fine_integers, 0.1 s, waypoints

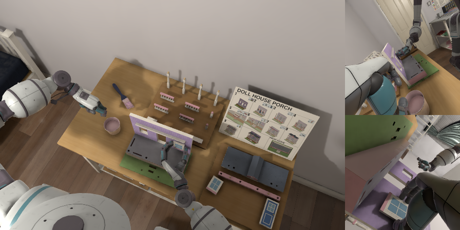R 530 -79 153, 100 -2 6, 2 100 -1, 53, tips 21 20 153, 34 94 154, 9 93 155. L 564 361 175, -1 -26 -97, 5 96 -26, 19, tips 24 -30 133, 26 -86 135, 9 -54 93. Base. Camera 79 -208 1441, 42 15 -89, 32 -95 0
52998,-7902,15320,67,15122,-229,5338,2100,1981,15321,3351,9369,15443,927,9348,15479,56355,36084,17455,-838,-31084,4088,1917,2419,-3041,13345,2551,-8594,13517,855,-5403,9257,0,0,0

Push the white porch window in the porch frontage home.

53184,-7835,15318,20,15164,-255,5511,2104,1879,15318,3357,9484,15451,929,9457,15480,56416,36034,17476,-818,-31040,4040,1951,2388,-3027,13326,2511,-8620,13490,856,-5404,9269,62,41,-4
